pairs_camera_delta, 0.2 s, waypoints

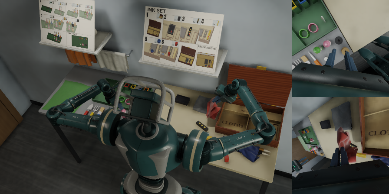R 400 23 1671, -40 41 82, 83 54 13, 4. L -153 54 1764, 40 57 72, 36 63 -69, 28. Base. Camera 1512, -15 -65 -75

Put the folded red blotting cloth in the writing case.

R: position x=+3 y=+16 z=+18 rotation rx=+0.3 ry=-0.7 rz=+0.5 grip=-4 | L: position x=+0 y=+0 z=+0 | base forward=+0 left=+0 turn_left=+0.0
